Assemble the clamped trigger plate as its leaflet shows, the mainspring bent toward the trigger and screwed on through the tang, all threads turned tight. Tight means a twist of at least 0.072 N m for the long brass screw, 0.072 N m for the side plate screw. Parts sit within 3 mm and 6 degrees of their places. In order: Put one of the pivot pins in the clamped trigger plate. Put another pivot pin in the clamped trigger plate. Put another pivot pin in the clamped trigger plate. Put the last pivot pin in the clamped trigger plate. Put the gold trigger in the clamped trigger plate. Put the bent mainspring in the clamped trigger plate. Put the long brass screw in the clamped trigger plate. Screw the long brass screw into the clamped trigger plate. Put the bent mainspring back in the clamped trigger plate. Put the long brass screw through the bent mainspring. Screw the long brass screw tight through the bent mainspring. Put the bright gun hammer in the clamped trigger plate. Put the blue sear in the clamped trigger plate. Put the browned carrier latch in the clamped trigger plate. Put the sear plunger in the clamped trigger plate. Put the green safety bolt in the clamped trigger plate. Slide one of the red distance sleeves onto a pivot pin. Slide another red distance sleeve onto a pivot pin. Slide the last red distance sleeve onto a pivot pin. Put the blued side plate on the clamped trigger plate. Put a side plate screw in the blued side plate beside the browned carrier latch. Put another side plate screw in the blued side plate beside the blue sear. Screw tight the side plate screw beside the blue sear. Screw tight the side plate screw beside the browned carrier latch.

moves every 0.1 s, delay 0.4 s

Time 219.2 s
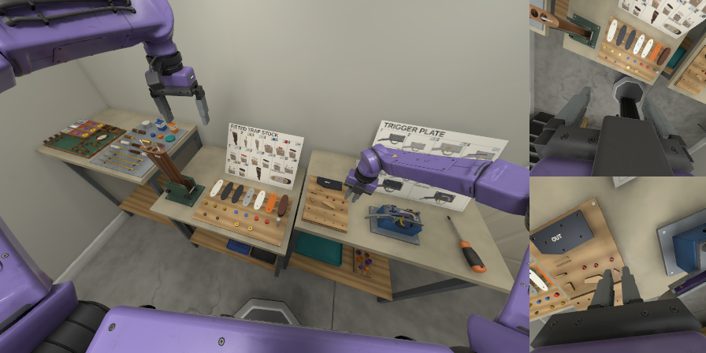C550 R584653352500600499587499451018e611556284 L446569364500600500599500490094e416516286

R500500500
hold
R500501500
R500506500
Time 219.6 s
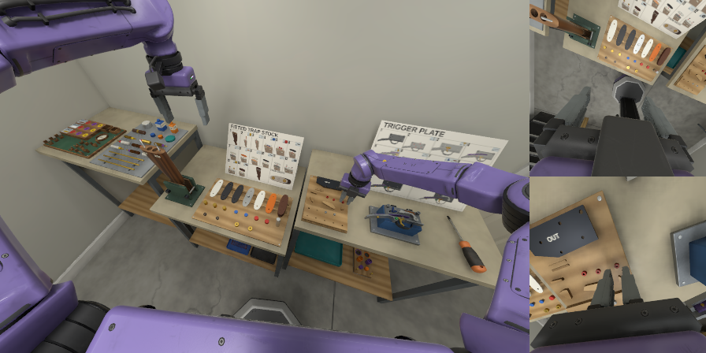C550 R584656353500600500588500452018e609558286 L446569364500600500599500490094e416516286

R500512500
R500514500
R500513500
R500508500
hold
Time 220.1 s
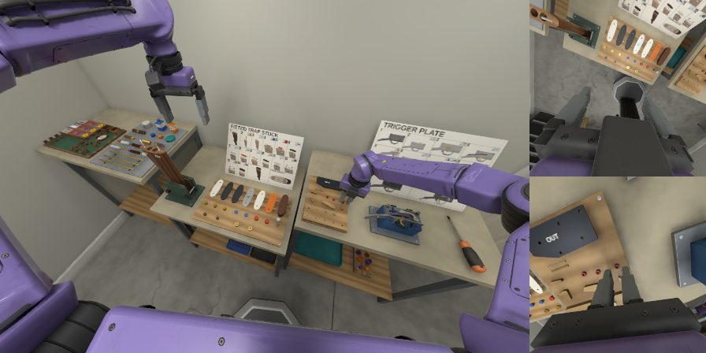C550 R584659353500600500588500452018e609559286 L446569364500600500599500490094e416516286

hold
R500500500500500500482
hold
hold
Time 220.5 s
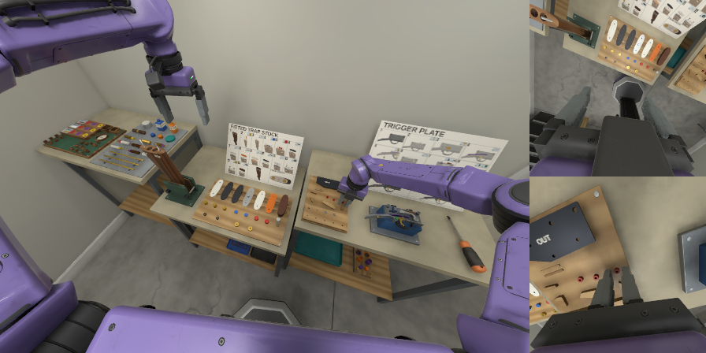C550 R584661353500600500588500452018e609561287 L446569364500600500599500490094e416516286

hold
hold
hold
R500495500
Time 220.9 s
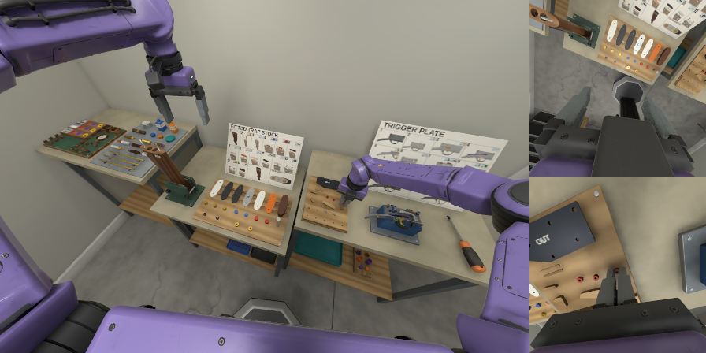C550 R584661353500600500588500452008e609561287 L446569364500600500599500490094e416516286

R501489499
R505478497501502500500
R513469494500504500500
R527462489500507500500
R541461483500510500500
R553464478500514500500
R560469475499516500500
